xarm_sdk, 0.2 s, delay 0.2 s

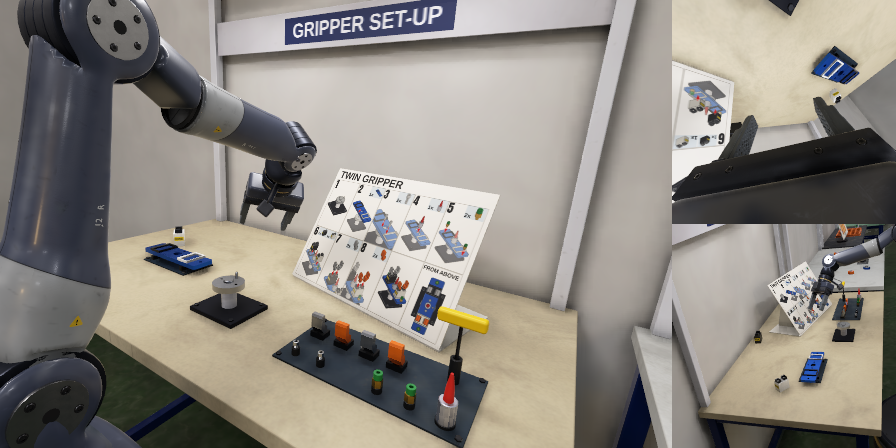R 543 132 161, 28 58 -77, -74 64 21, 80. Base. Camera -42 -423 373, 82 51 -26, 54 -84 5
arm.set_servo_cartesian([543.3, 132.3, 160.9, 164.8, 37.4, -140.4])
arm.set_gripper_position(618)
base.move(0.0, 0.0, 0.0)

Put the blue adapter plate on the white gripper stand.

arm.set_servo_cartesian([543.7, 253.0, 123.4, 171.2, 22.9, -114.4])
